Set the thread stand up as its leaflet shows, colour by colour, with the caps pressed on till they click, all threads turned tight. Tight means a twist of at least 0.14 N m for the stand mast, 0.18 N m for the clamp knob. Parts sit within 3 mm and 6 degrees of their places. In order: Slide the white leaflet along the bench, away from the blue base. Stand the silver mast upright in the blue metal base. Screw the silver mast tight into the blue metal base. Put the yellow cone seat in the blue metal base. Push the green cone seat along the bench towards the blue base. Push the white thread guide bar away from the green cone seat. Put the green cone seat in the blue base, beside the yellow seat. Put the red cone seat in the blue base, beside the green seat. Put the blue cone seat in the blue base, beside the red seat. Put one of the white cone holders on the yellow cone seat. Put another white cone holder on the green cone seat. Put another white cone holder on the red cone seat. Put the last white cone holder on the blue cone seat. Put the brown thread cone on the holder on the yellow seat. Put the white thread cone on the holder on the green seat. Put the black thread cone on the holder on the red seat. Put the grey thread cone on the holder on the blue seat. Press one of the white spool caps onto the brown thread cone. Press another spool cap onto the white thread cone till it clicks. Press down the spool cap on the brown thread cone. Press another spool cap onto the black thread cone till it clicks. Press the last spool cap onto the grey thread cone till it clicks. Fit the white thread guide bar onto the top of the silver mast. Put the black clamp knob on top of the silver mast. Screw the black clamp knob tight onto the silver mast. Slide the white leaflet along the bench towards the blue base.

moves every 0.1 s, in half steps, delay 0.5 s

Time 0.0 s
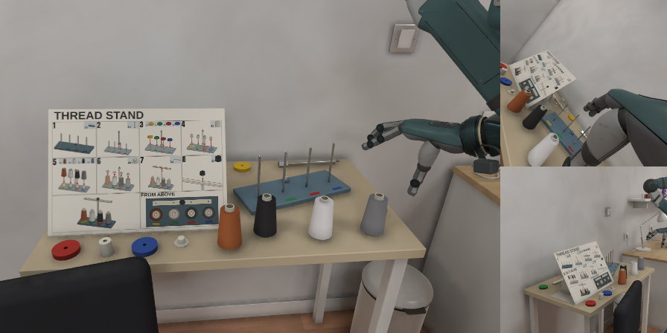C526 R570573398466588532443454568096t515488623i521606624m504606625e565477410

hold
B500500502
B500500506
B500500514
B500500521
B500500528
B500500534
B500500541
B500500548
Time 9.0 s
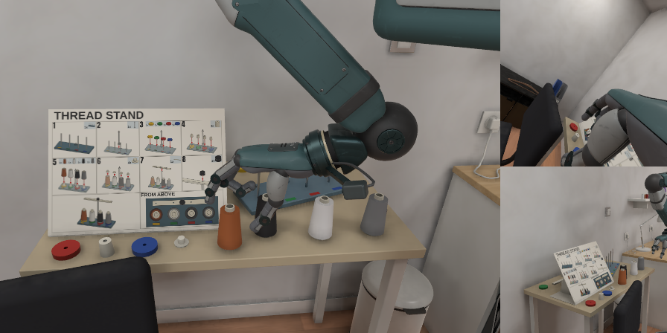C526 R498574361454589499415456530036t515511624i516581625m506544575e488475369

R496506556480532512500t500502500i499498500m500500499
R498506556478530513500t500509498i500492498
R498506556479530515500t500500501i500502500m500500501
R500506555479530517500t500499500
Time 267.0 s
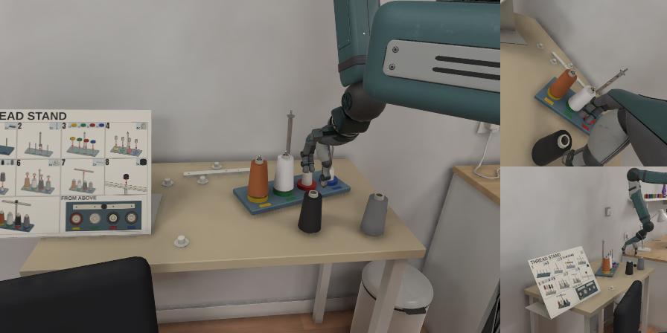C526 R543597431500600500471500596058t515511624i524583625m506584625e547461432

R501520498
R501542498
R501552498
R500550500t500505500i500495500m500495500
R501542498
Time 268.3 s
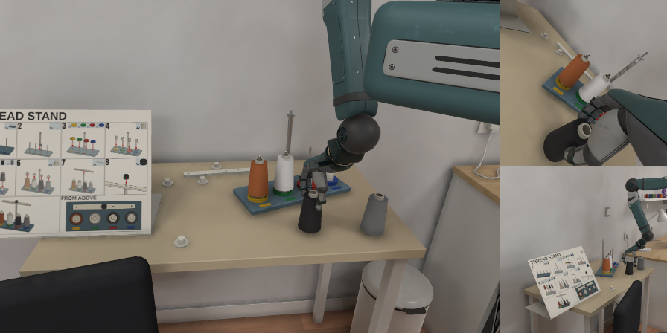C526 R543611431500600500471500596048t515515625i524578625m506578625e546476434

Rt500501500i500499500m500499500
Rt500505499i500498499m500498499
Rt500509498i499496499m500496498
Rt501511498i499495499m500495498
hold
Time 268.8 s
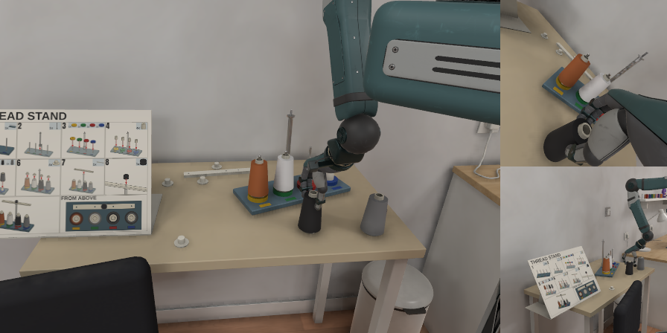C526 R543611431500600500471500596039t515519625i524573626m506574626e546476434

Ri499495499m500494498
Rm500494499
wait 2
R501480502
R502460509
R502438528500504500500
R505426547500506500500
R505420566500508500500
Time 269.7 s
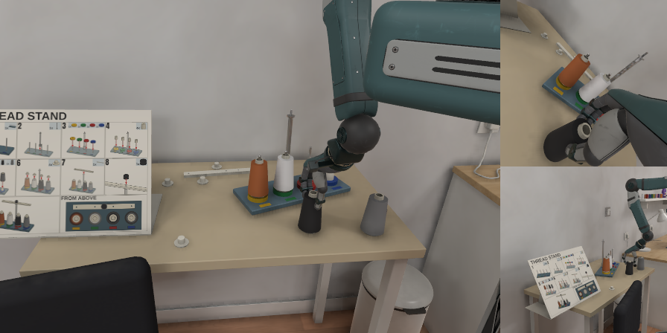C526 R543611431500600500471500596037t515520624i524572625m506573625e546476434

R506424577498508499500
R509426584500508500500
R509426584500508500500
R509426584500508500500t500511498i500494499m500497499
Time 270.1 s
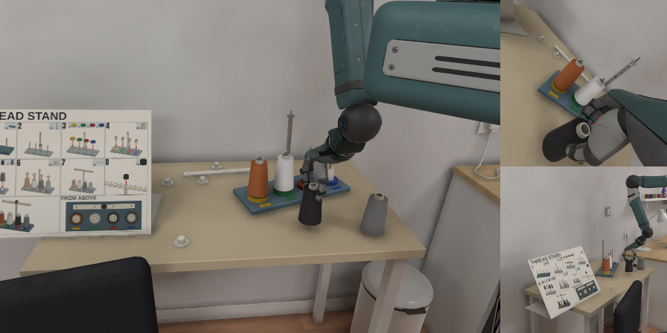C526 R544602434500600500473500596036t516521624i524572625m506572625e548463433

R509426584500506500500
R510432580501506498500
R509440576
R506460564500504500500
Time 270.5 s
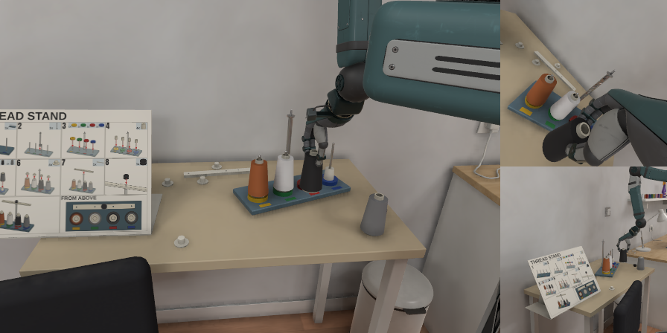C526 R545587450500600500478500598036t516521624i524572625m506572625e554444429

R505480554502504501500
R504506535
R503520518
R501518504
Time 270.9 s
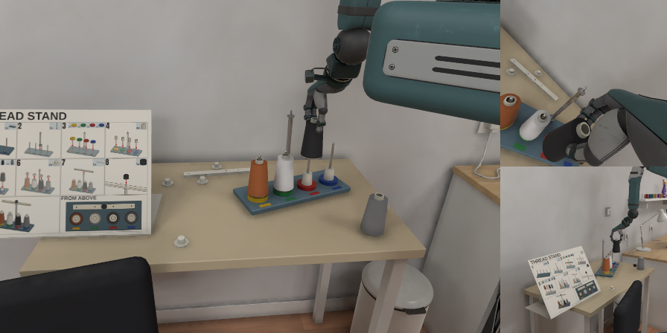C526 R547572466500600500482500598036t515521624i524572625m506572625e558432424

R499508502
R500500500500500500500
hold
hold
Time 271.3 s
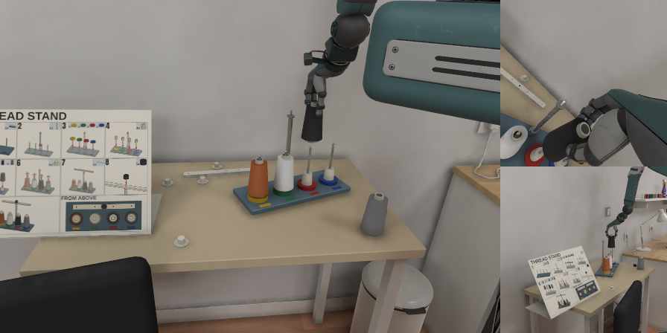C526 R547570476500600500484500599036t515521624i524572625m506572625e559433425

hold
R502508499502502501500
R502516499501504502500
R502520501
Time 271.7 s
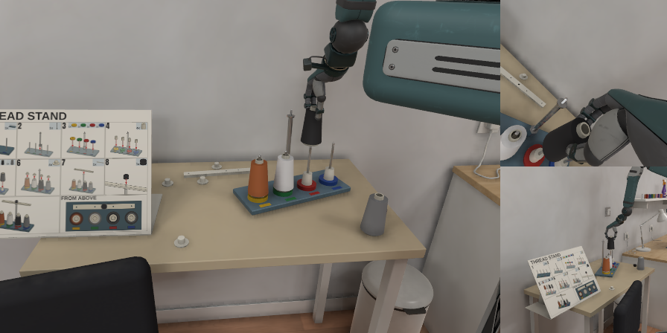C526 R548572477500600500484500599036t515521624i524572625m506572625e559434426

R500522500t502510498m500496499
R500536500
R500550500
R500560500
R500568500
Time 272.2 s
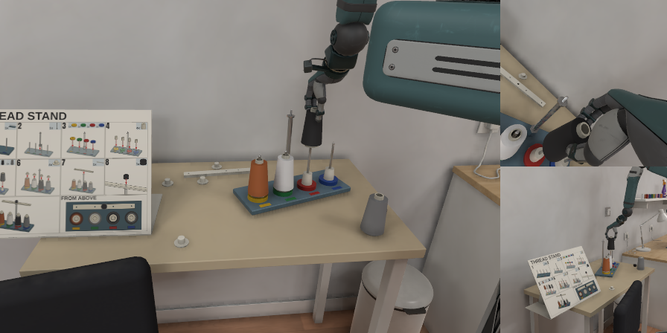C526 R548574476499600501486499599036t515521624i524572625m506572625e559436427

R501572498
R501570498
R500560500
R500548500
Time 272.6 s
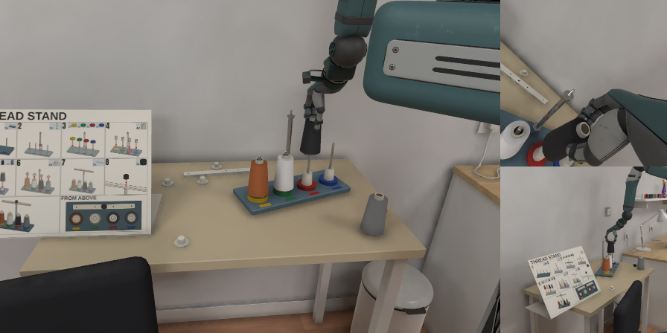C526 R548582477499600501486499599036t515521624i524572625m506572625e559445431

R500534500
R501524498
hold
R500504500
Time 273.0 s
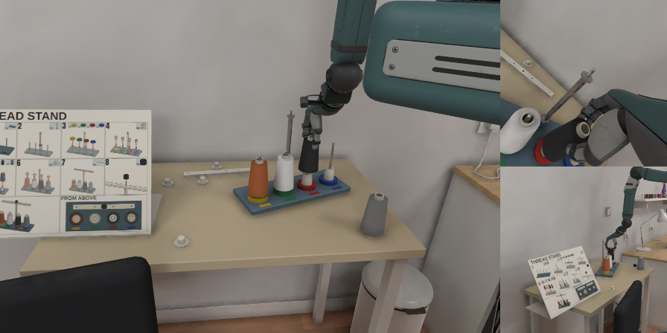C526 R548597476499600500486499599036t515521624i524572625m506572625e558458435

hold
hold
Rt501508499i499495499m500497499
Rt500503500i500498500m500499500
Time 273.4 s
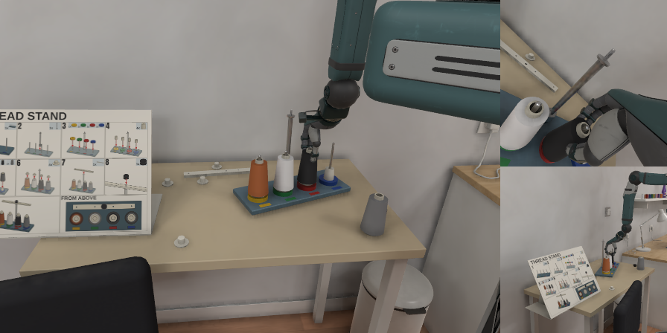C526 R548603476499600500486499599036t515521624i524572625m506572625e558464436

Rt500499500i500501500m500501500
Rt500497500i500503500m500504500
Rt500495500i500505500m500505500
Rt500494500i500506500m500507500
Rt500496500
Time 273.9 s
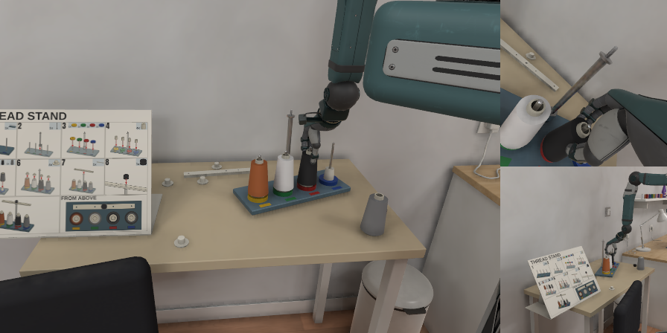C526 R548603476499600501486499599036t515521624i524572625m506572625e558464436

hold
hold
hold
R501480498
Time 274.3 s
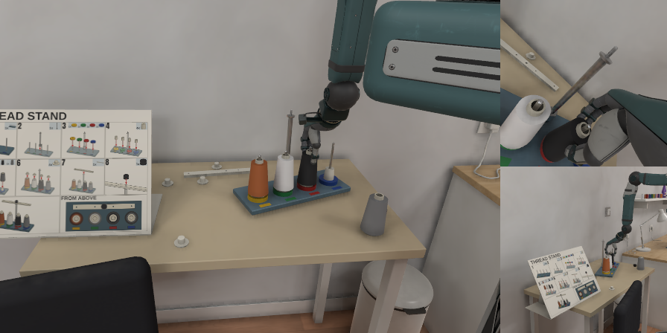C526 R548603476499600501486499599045t515517624i524576625m506576625e558464436

R504458495t500496500i499504500m500503500
R514440481500502500500
R527436464500504500500t500497500
R544450442500508500500i500501500
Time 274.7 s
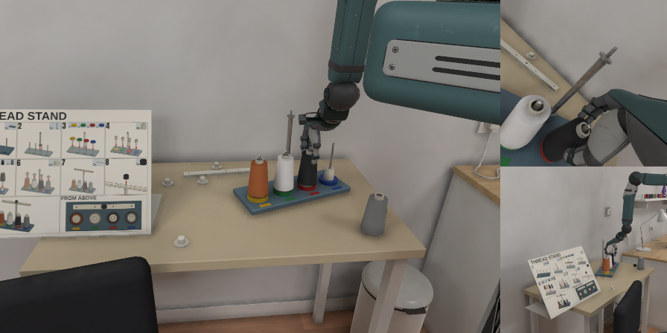C526 R548603476499600501486499599051t515514624i524580625m506580625e558464436

R560474424498512499500
R567492413498514499500
R568500410498516499500
R569504408498518499500
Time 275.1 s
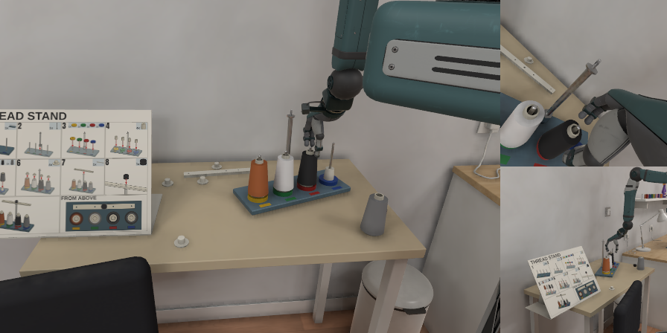C526 R551593473499600501487499599057t515511624i523583625m506583625e560453434

R569504408498520499500
R568506410498520499500
R565508413499522498500
R555518427501520498500
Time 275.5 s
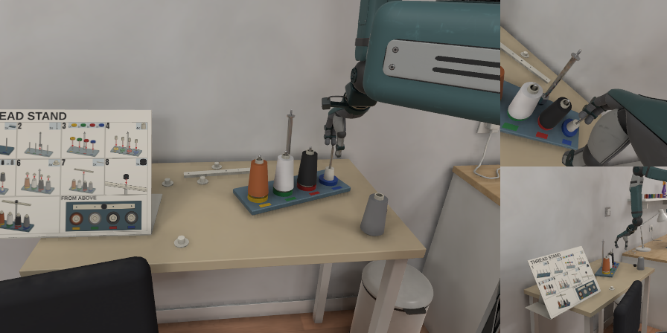C526 R563589456499600501497499600058t515510624i524583625m506583625e568449433

R542530443500516500500
R527538466498510499500
R515534486
R506520495
